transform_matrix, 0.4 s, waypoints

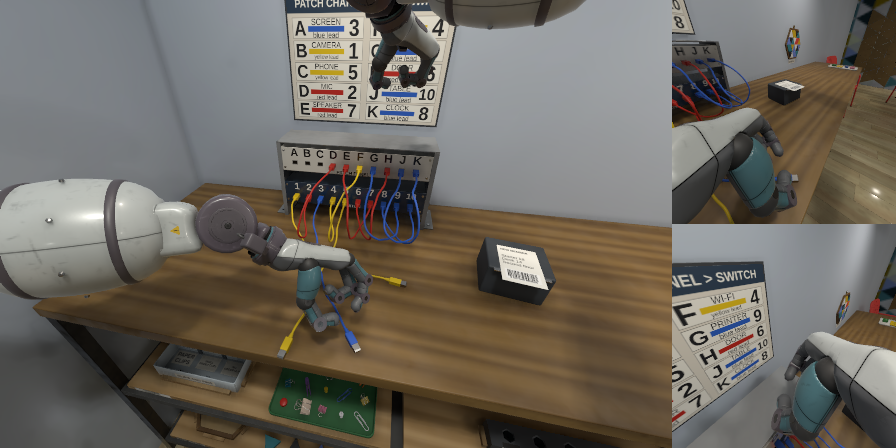R 910 -193 371, 54 9 -84, 17 -98 1, 14, tips 24 34 133, 26 82 135, 9 55 92. L 560 -51 62, -45 -30 -84, -54 84 -1, 14, tips 24 -34 133, 26 -83 135, 8 -54 93. Base. Head -5 34. Camera 264 -8 457, 83 -7 -56, -9 -100 0
right matrix: 0.826 0.175 0.535 0.910 0.152 -0.985 0.087 -0.193 0.542 0.010 -0.840 0.371; gripper: 0.014; thumb: 0.024 0.034 0.133; index: 0.026 0.082 0.135; middle: 0.009 0.055 0.092
left matrix: -0.711 -0.537 -0.454 0.560 -0.443 0.843 -0.304 -0.051 0.546 -0.015 -0.837 0.062; gripper: 0.014; thumb: 0.024 -0.034 0.133; index: 0.026 -0.083 0.135; middle: 0.008 -0.054 0.093
base: 0.000 0.000 0.000
head: -0.086 0.592

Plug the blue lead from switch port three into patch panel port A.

right matrix: 0.826 0.175 0.535 0.910 0.152 -0.984 0.087 -0.193 0.542 0.010 -0.840 0.371; gripper: 0.015; index: 0.025 0.082 0.135; middle: 0.009 0.055 0.093
left matrix: -0.725 -0.505 -0.468 0.553 -0.414 0.863 -0.289 -0.057 0.550 -0.016 -0.835 0.039; thumb: 0.024 -0.033 0.133; index: 0.026 -0.082 0.136
head: -0.085 0.592
